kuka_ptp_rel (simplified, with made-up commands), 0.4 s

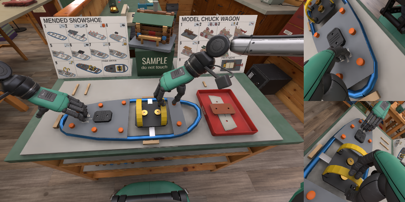R joints 120 55 -118 117 124 -46 -46, 408 -85 940, 0 1 -100, 0 100 1, 25, tips 15 26 124, 23 66 124, 6 67 124, -10 40 66, -21 39 60. L joints -43 101 36 112 114 -64 -69, 397 321 877, 1 24 -97, -1 97 24, 96, tips 15 29 114, 21 -122 114, 3 -123 115, -13 -123 111, -29 -119 90. Torso joints 234. Base. Head -3 43. Camera 137 -5 1279, 63 -4 -77, -6 -100 1

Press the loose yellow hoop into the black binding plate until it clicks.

R: PTP_REL {A1 1.61, A2 0.49, A3 1.67, A4 0.44, A5 0.83, A6 -2.19, A7 1.35}
R: GRIP(30.0)
R: SET_index({index_x -0.1, index_y 1.7, index_z -0.1})
R: SET_middle({middle_x -0.2, middle_y 2.2, middle_z 1.1})
L: PTP_REL {A1 0.33, A2 -0.64, A3 -0.06, A4 0.44, A5 -0.45, A6 -0.27, A7 0.15}
